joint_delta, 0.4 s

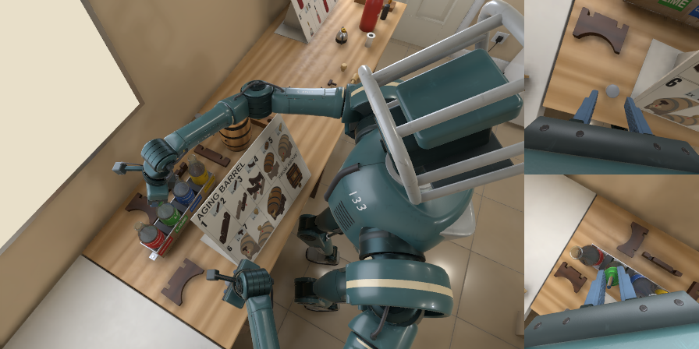R joints 85 6 -77 60 -112 79 31, 627 14 1020, 36 15 -92, 38 -92 0, 22. L joints 64 62 -85 133 -131 73 57, 386 194 892, 36 -10 -93, -31 -95 -1, 48. Torso joints 415. Base. Camera 265 305 1766, 8 -47 -88, -99 -12 -3

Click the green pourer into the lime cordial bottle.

R510496504492509513495478 L501500501501501501500500 B500500500
